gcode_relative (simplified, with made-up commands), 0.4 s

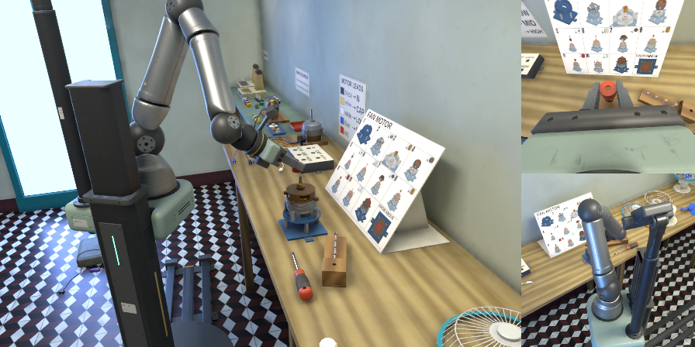R 42 -452 200, 49 -66 -57, -80 -59 0, 29. Base. Camera -994 -691 610, 88 29 -38, 29 -96 -7

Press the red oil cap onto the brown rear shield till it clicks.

G91 G1 X5.9 Y-4.5 Z-10.2 A0.1 B-0.1 C-1.3 S19.7
